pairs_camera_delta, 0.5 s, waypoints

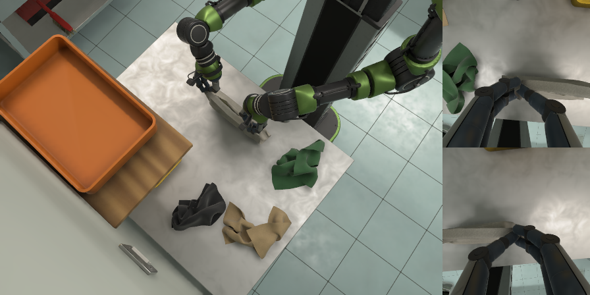R -50 -198 1286, -10 36 93, -75 -64 17, 0, tips 0 -6 145, 12 3 146, -12 4 147. L 97 -69 1257, -7 40 92, -76 -62 21, 0, tips 0 8 145, 12 -1 146, -12 -1 147. Base. Camera 2141, 0 -28 -96

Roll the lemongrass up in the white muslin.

R: position x=+1 y=-1 z=-2 thumb thumb_x=+0 thumb_y=+25 thumb_z=-15 index index_x=+0 index_y=-19 index_z=-10 middle middle_x=+0 middle_y=-20 middle_z=-11 | L: position x=+1 y=-1 z=+0 grip=+1 thumb thumb_x=+0 thumb_y=-26 thumb_z=-15 index index_x=+0 index_y=+20 index_z=-11 middle middle_x=+0 middle_y=+21 middle_z=-11 | base forward=+0 left=+0 turn_left=+0.0
